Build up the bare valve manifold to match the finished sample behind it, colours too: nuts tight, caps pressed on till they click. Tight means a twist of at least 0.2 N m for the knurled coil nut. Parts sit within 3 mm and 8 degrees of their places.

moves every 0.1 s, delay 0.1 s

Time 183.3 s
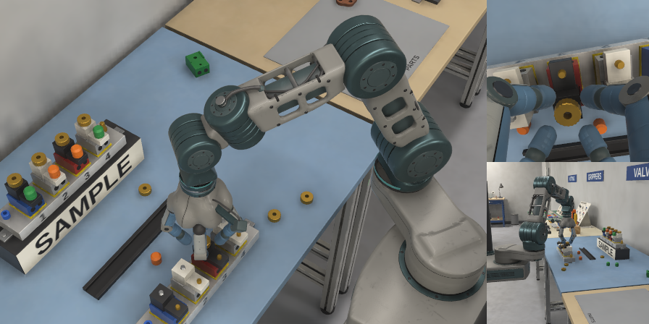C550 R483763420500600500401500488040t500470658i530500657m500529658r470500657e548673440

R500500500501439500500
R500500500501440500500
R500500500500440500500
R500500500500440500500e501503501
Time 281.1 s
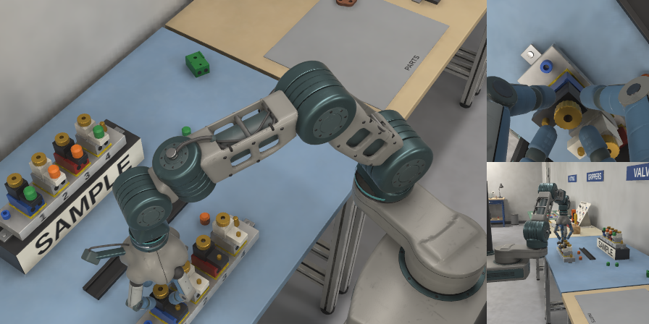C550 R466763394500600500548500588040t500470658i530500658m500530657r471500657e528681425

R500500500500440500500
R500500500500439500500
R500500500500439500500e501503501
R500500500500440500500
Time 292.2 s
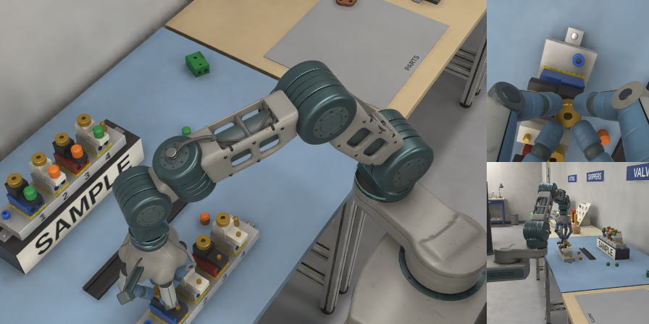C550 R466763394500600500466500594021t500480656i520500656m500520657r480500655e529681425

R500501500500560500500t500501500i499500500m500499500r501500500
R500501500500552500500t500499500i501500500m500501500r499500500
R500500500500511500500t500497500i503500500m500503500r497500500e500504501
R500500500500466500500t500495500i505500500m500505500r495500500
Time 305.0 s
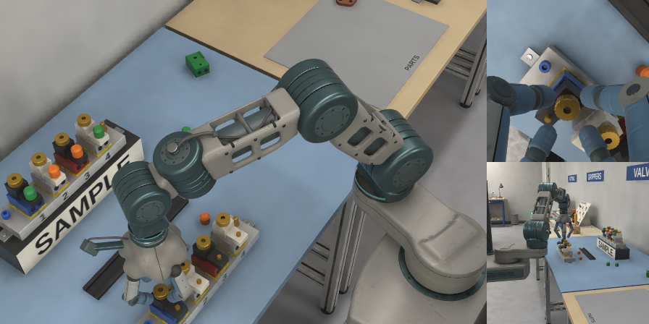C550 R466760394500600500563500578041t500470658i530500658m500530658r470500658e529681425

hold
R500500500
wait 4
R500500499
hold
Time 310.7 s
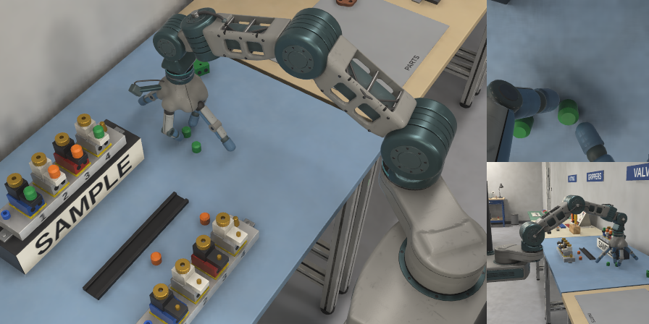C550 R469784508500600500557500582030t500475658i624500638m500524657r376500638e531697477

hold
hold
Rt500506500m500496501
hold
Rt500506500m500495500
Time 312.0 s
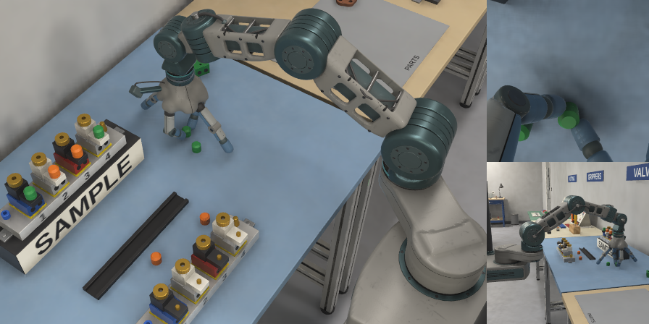C550 R469785508500600500557500582016t500484657i616500645m500518657r383500644e531697477

R500497500i493500505r507500505
R500487500i493500505r507500505
R500474498500499500500i493500504m500485492r507500504
R501462491500494500500i494500503r507500504
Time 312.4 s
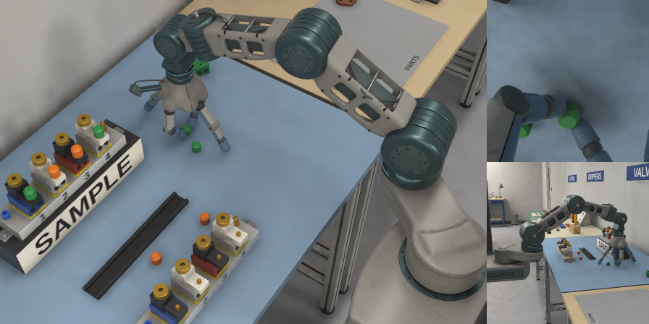C550 R469783508500600500557500582016t500484657i608500651m500518657r392500650e531696477

R501456481500487500500r507500504
R501465464500476500500i496500502r507500504
R501479449500467499500i495500502e512485477
R502489443500460499500
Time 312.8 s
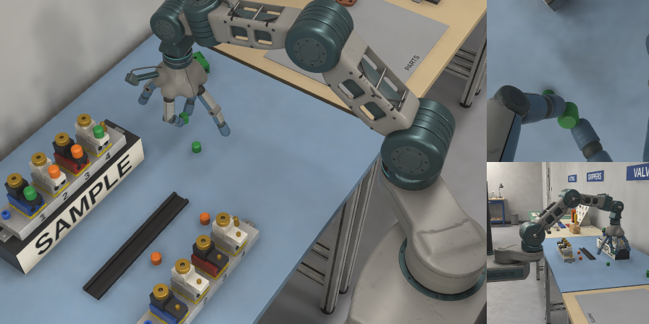C550 R470767499499600500540500592015t500484657i602500654m500518657r400500655e535688471

R503493442499457499500
R503494443499455499500
R502494443499454500500
R502494444499454500500
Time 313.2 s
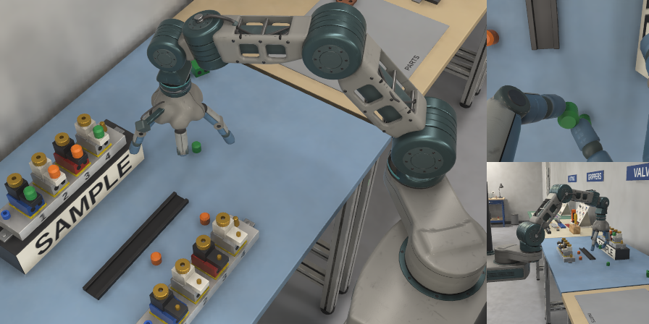C550 R471763475500600500478500598015t500483657i598500655m500518657r402500656e540682460

R502494446500454499500
R501494447500454499500
R501494447499454499500
R502494447499454500500e501500482
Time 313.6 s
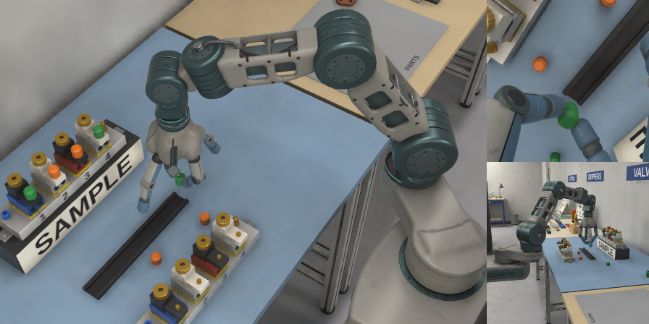C550 R471760448500600500416500554015t500483657i597500655m500518657r402500656e541678449

R502495446500454500500
R502494445500454500500
R502494444500454499500
R502494443500455499500
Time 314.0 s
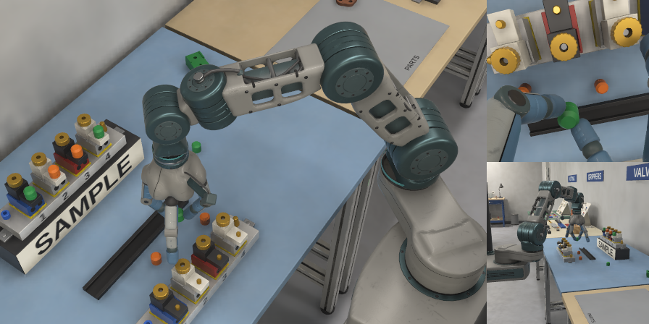C550 R472758428500600500400500496015t500483657i597500655m500518657r402500656e541678442

R502494442499456500500
R502496441499459500500
R502499444500464500500
R502509456500474500500
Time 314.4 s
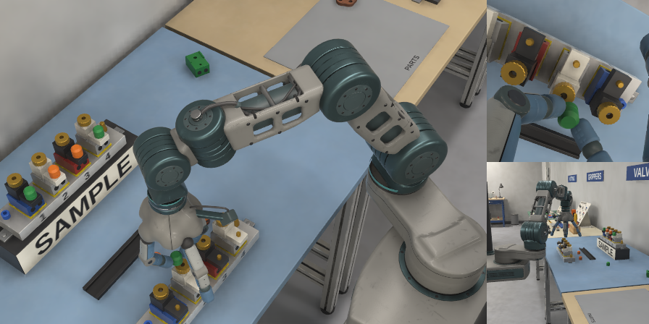C550 R473755400500600500428500431015t500483657i597500655m500518657r402500656e536679429

R501516471500485500500
R501514487
R500508496499499500500
R500504500
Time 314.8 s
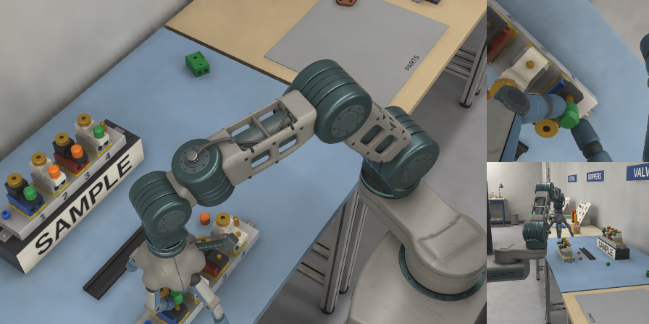C550 R473760389500600501443501418015t500483657i597500655m500518657r402500656e534680425

hold
hold
R500500500
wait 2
R500504500t500513493i501500500m500479488r499500499
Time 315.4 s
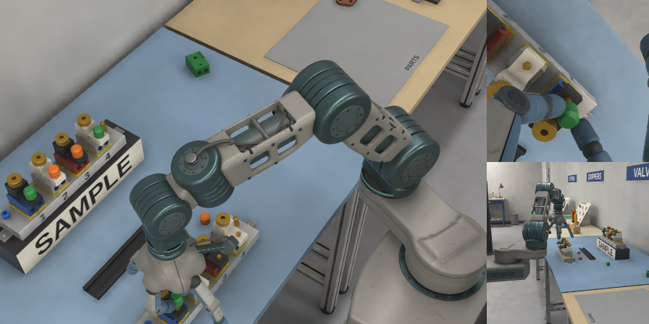C550 R473761389500600500443500418015t500483657i597500655m500518657r402500656e534681425

R500507500t500515492m500476486r500500499
R500507500t500516491m500475485
R500505500i499500500
R500505500500499501500t500516491m500474484e500504500
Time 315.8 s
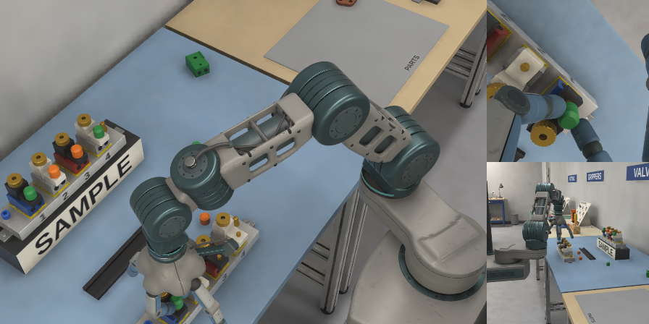C550 R473764389500600500443500418015t500484657i599500655m500518657r402500655e533681425

R500505501m500473484r500500501e501504501
R500505501500500500500t500517491m500473483e499504500
R500506500
R500507500
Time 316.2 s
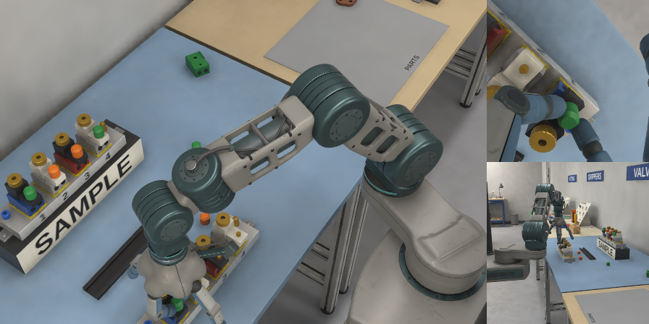C550 R473766389500600500443500418014t500484656i597500655m500517657r402500656e533683425

R501507500
R500508500
R500509500
R500509500t500518490m500472482
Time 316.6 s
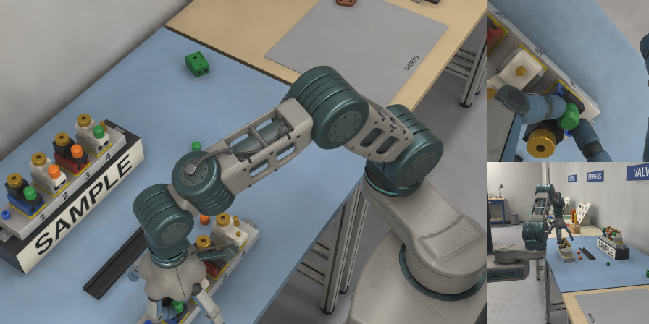C550 R473767389500600500443499418014t500484656i597500655m500517656r402500656e533683424

Rt500519489m500471482
Rm500471481
Rt500520488m500470480
Rt500521488m500469479
Rt500522487m500468478
R500507500t500523486m500466476
R500502500
R500497500
R500496500
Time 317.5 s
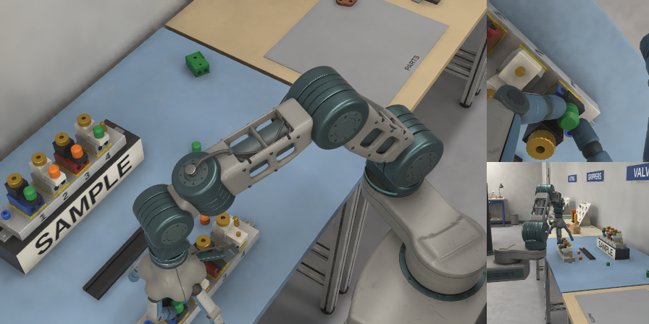C550 R473768389500600500443500418014t500484656i597500655m500517656r402500656e533683424

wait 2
R500498500t500512494m500481490
R500499500t500501500m500500499
Rt500498500m500502500
Rt500496500m500504500
hold
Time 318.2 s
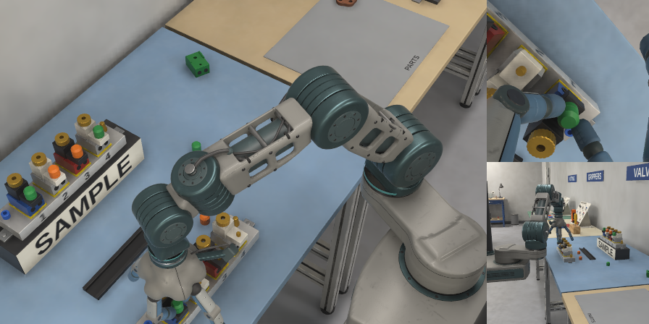C550 R473767389500600500443500418018t500482657i597500655m500519657r402500656e533683424

Rt500497500i502500499m500503500r498500499
R501498500t500497500i511500494r489500494
R500485501t500497500i514500492m500502500r482500489
R499471503500502500500t500498501i519500488r482500488
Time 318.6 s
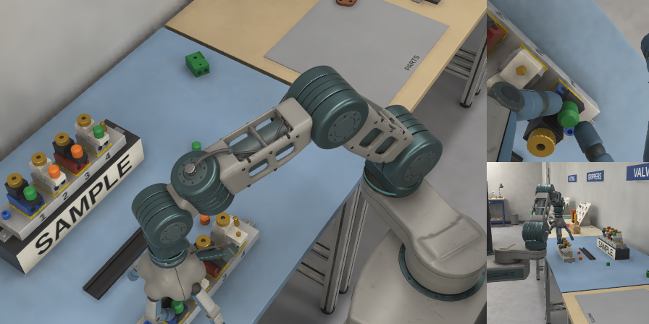C550 R473766389500600500443500418026t500478657i602500653m500522657r397500653e533682425

R494467516500512500500t500498501m500502501r484500488
R488472530501524500500r489500492
R484484539500534500500i506500496r493500494
R484495540500540500500i505500496
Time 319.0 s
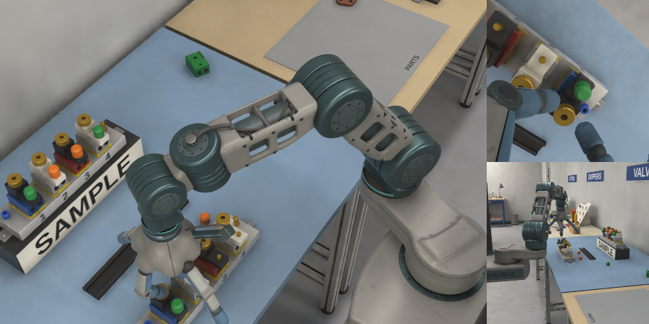C550 R470754396500600500429500429029t500476658i617500643m500524657r380500642e534680428

R484501540500542500500i505500496
R484504539500543500500
R484511538500543500500e491508514
R485519536500541500500e491512514
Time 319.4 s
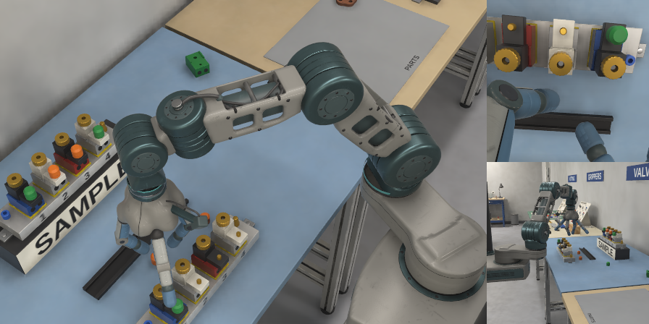C550 R463754413500600500401500483030t500476658i623500639m500525658r376500638e532680434

R490533525500532500500
R495544512500521500500
R499543504501510500500
R500533501
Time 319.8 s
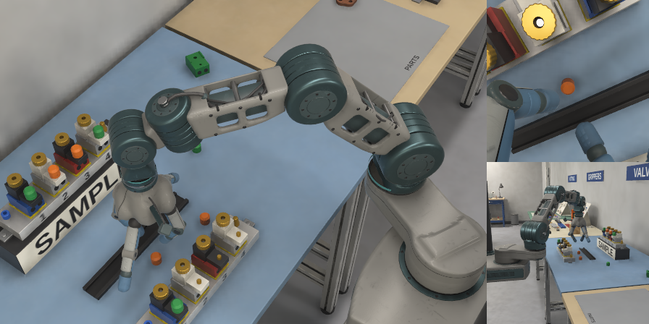C550 R459767424501600500405501531030t500476658i624500639m500525658r376500638e527686438

R501518500500500501500
hold
hold
R500500500
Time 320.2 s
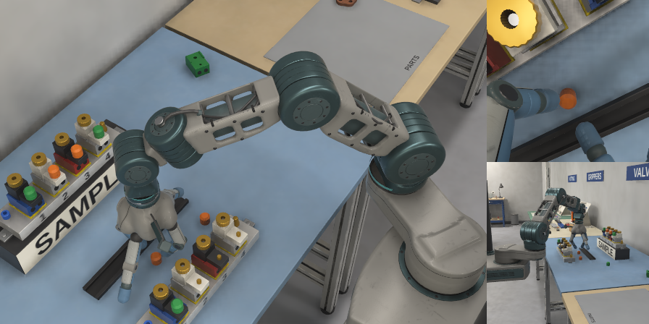C550 R459776424500600500406500534030t500476658i624500639m500525658r376500638e526688438

R500502500
R500507500
R500513501
R500517501
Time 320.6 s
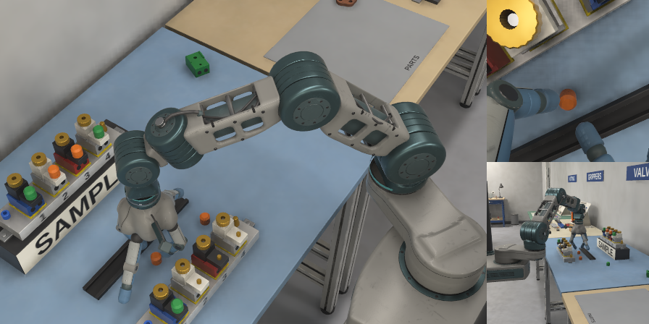C550 R459777424500600500406500534030t500476658i624500639m500525658r376500638e526688438

R500517501
R500512500
R500508500
hold
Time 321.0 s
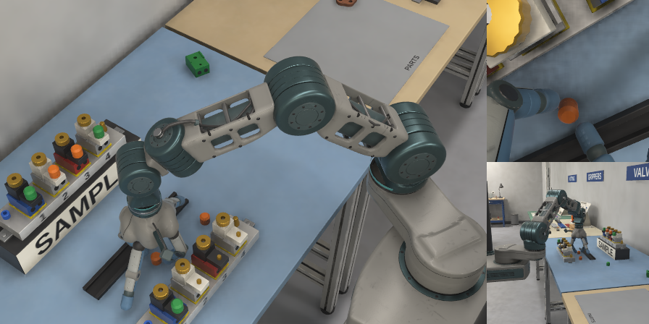C550 R459784424500600500406500534030t500476658i624500639m500525658r376500638e524691438

hold
Rt500505500m500494500
hold
Rt500505500m500494500
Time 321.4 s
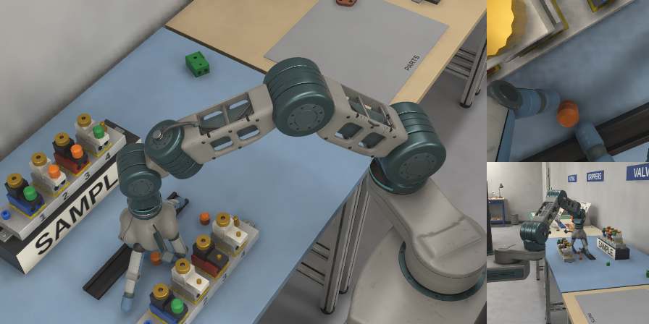C550 R459785424500600500406500534028t500476658i624500639m500524658r376500638e524691438

Rt500501499m500498499
Rt500505498i499500501m500493497r501500501
Rt500509496i496500503m500487494r504500504
Rt500511495i493500506m500484492r507500506
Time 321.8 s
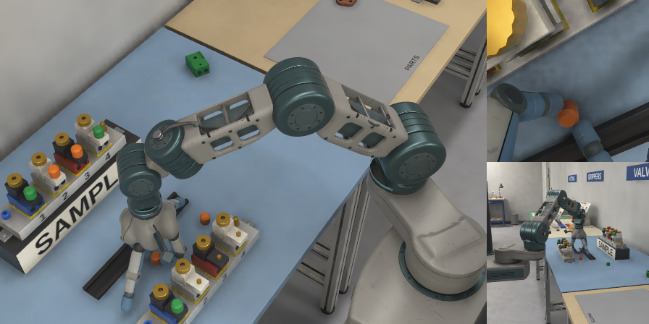C550 R459785424500600500406500534018t500481657i623500639m500518657r377500639e524691438

Rt500509496i493500506r507500506
Ri493500505r507500506
Ri493500505r507500505
Ri493500505r506500505
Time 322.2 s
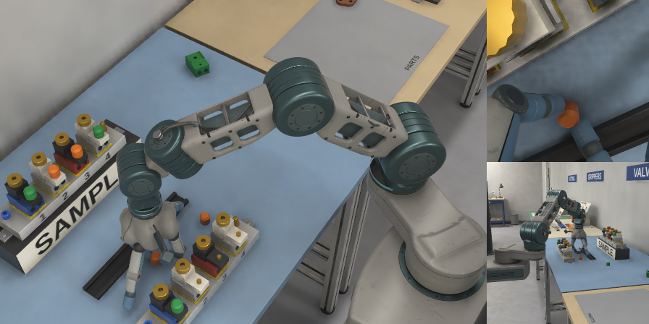C550 R459785424500600500406500534016t500483657i616500645m500517657r384500645e524691438

R500498500i493500505r505500504
R500489500i493500505r506500504
R500477500i493500504r502500502
R501462499
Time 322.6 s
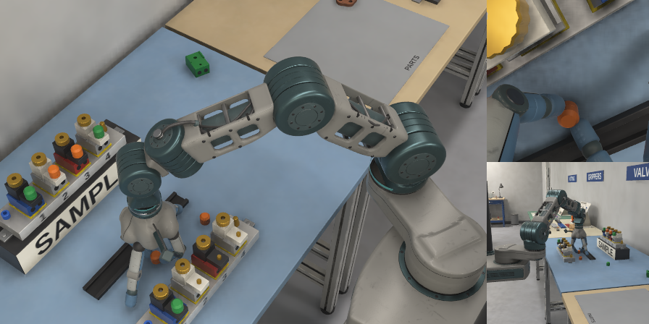C550 R459783424500600500406500534016t500483657i608500651m500517657r390500650e524690438

R502453497500497500500i498500501r501500500e511487501
R509455491500482500500i497500501r499500500e514487499
R517463485500467499500i496500502r501500500e517486497
R521473480500459499500r503500502e519487496
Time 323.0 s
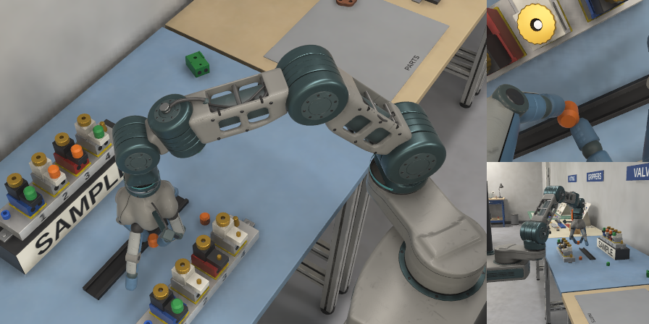C550 R460765422499600500403499523016t500483657i603500653m500517657r392500651e529684438

R522480478500457500500i496500502r502500501
R524486477500456500500r503500502
R525488476500457499500
R527493474500457499500
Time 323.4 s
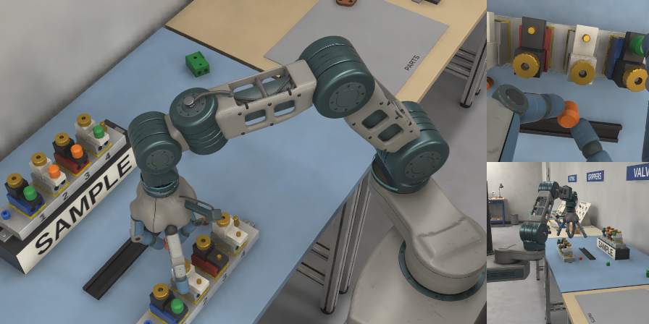C550 R470756413499600500408499461016t500483657i599500655m500517657r394500652e538679436

R527499473500459499500
R521511480500474500500
R512521489500489500500
R504518496
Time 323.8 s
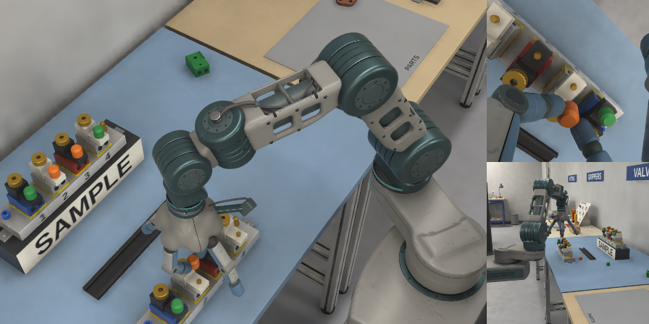C550 R481756403499600500441500419016t500483657i598500656m500517657r396500653e544676434

R501509499
R500504500
R500502501
R500501501
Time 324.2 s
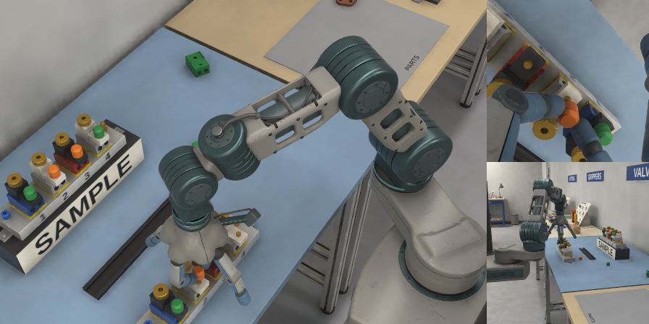C550 R482761402500600500443500418016t500483657i598500656m500517657r396500653e544676433

hold
hold
R500503500t500514493i502500499m500478487r498500498
R500506500t500520489i501500499m500470480
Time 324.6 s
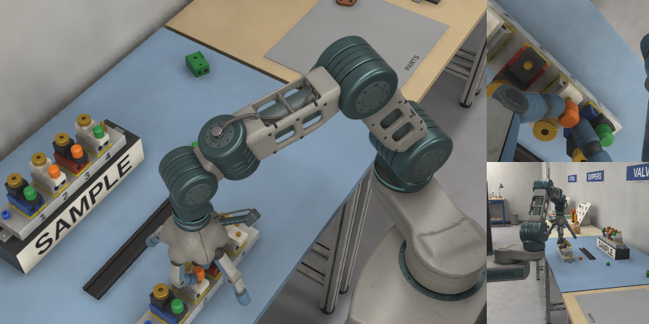C550 R482762402500600500443500418016t500483657i598500656m500517657r396500653e544676433

R500507500t500520488m500469479r500500499
R500506500i499500500r504500502
R500505500r507500504
R500505500i499500501m500468478r507500504
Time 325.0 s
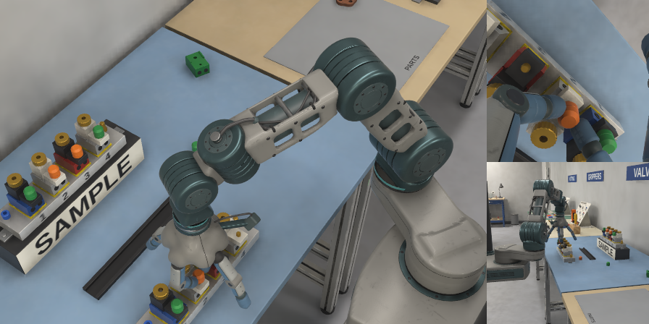C550 R482764402500600500443500418014t500484656i598500655m500517657r396500653e543677433

R500505500t500520488m500467477
R500506500
R500507500
R500508500
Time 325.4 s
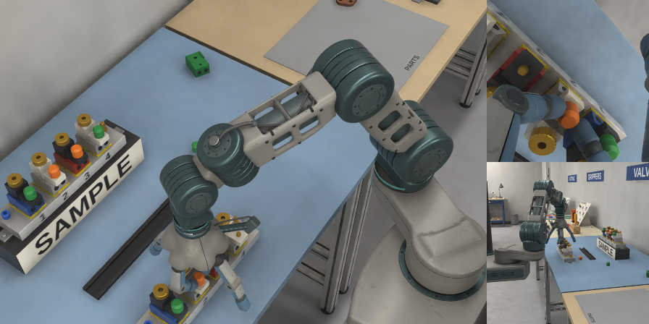C550 R482767402500600500443500418014t500484656i598500656m500517657r402500656e543677432

R500508500
R500510500t500521487m500466476
Rt500523486m500464474
Rt500525484m500463472
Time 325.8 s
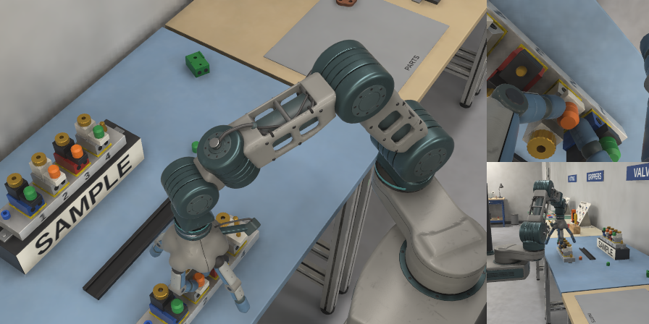C550 R482768402499600499443499418014t500483655i598500656m500516656r402500656e542678432

Rt500527483m500461469
Rm500460469
Rt500527482m500460468
hold
R500507500
R500502500
R500497500
R500496500
hold
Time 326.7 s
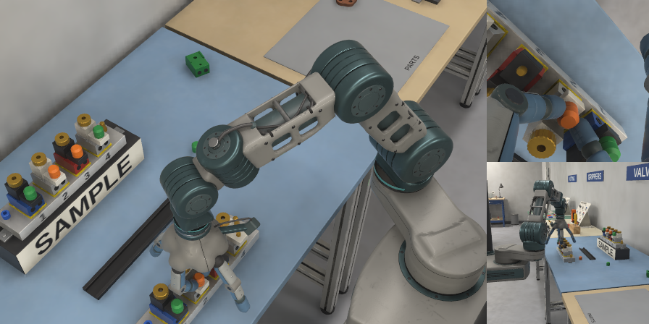C550 R482767402500600500443500418014t500484655i598500656m500516656r402500656e542678432

hold
R500498500t500515492m500477486
R500499500t500501500m500500499
Rt500498500m500502500
Rt500496500m500503500
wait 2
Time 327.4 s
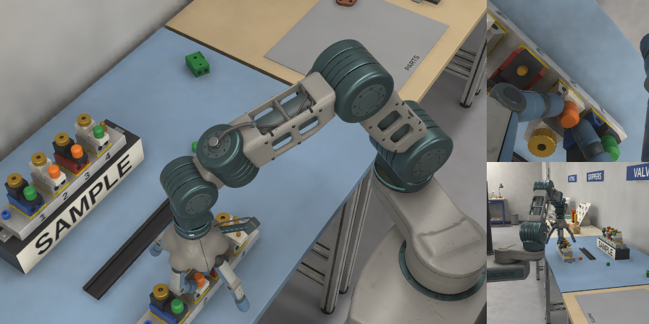C550 R481767402500600500443500418020t500480656i598500656m500519656r402500656e542677432

R501482502i506500497m500503500r494500497e506499503
R500466506t500498501i515500491m500503501r485500491
R499468524i520500487m500504501r485500491
R497482544t500497501i518500487r486500490
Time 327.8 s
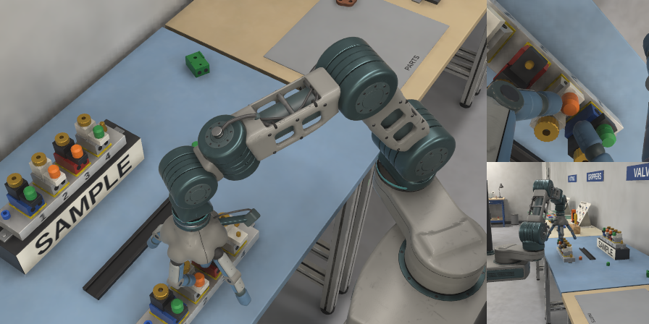C550 R482760403499600500443499418024t500479656i603500653m500521656r397500653e545676434

R496497557i512500491r486500490
R496506560i507500494r489500491
R496512559i505500496
R496513559
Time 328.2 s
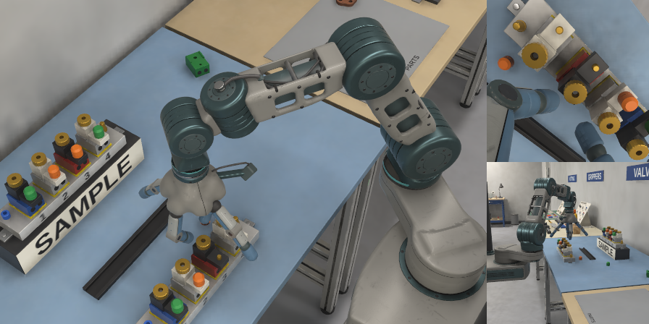C550 R480756425500600499443499418029t500476657i621500641m500524657r379500641e548675443

R496512560
R496511560r499500499
R496512559
R496512559e495512522
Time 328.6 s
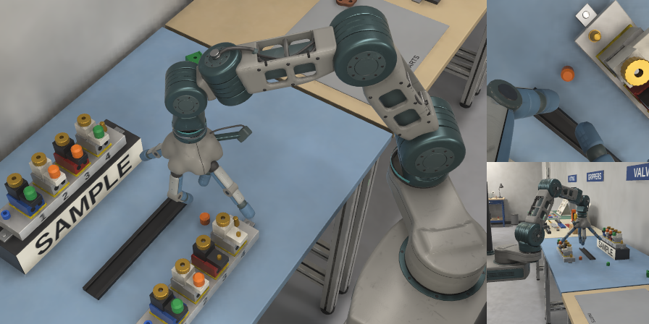C550 R479762450500600499443499418029t500476657i624500638m500524657r376500639e548677452

R496512559
R496512560
R495513559
R496515556
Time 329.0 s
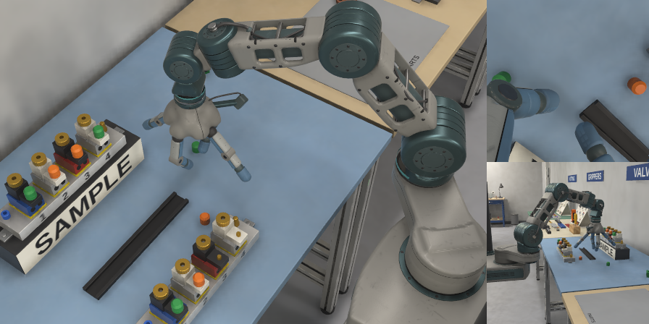C550 R477767476500600499443499418029t500476657i624500638m500524657r376500638e545682462

R497519544
R497521529
R498514514
hold
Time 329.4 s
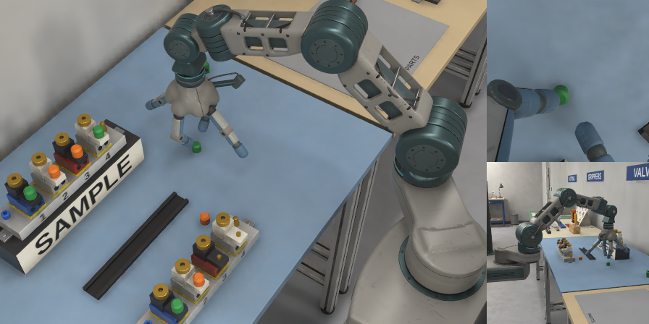C550 R476775495500600499443499418029t500476657i624500638m500524657r376500638e540688471

R500500500
hold
R500501500
R500507500
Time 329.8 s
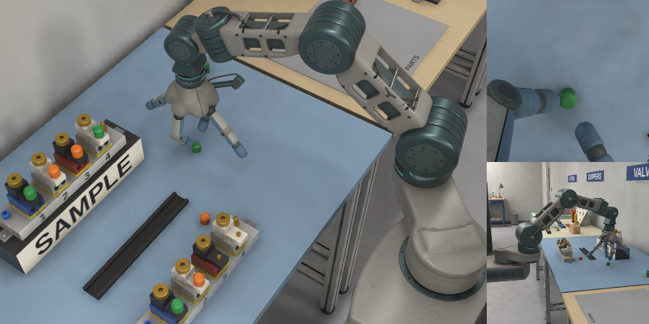C550 R476776496500600500443500418029t500476657i624500638m500524657r376500638e540689471

R500514500
R500517500
R500517500
R500512500
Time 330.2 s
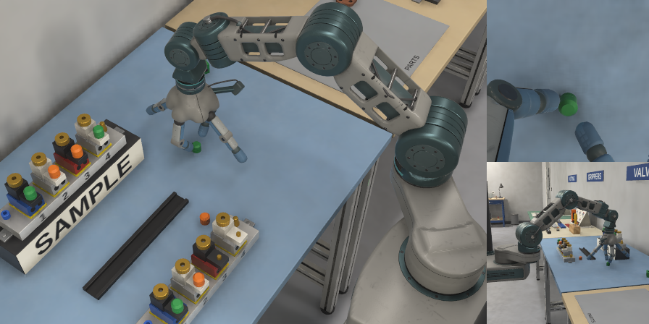C550 R476781496500600500443500418029t500476657i624500638m500524657r376500638e539691472

R500507500
R500504500
hold
R500500500
